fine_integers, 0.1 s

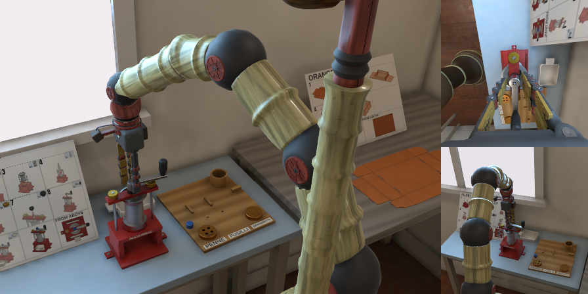R 692 20 239, -1 -1 -100, 98 -22 -1, 38. Camera -304 641 1118, 61 -57 -55, -67 -74 3
69153,2021,23871,24509,19634,-169,3811

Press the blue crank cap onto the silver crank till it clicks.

69185,2123,23916,24496,19633,-198,3816
